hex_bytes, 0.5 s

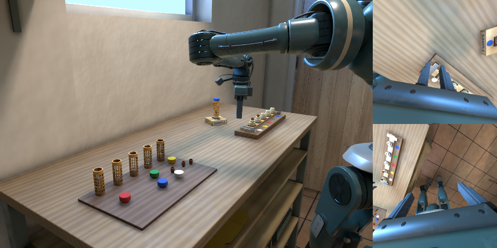R 661 16 1158, 0 100 0, 100 0 9, 110. L 209 300 1114, 0 100 1, 15 -1 99, 23. Base. Camera 392, 0 29 96, 100 0 0

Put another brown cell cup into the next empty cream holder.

800800800800800800000B7B32B8418088128B4CA2800800800
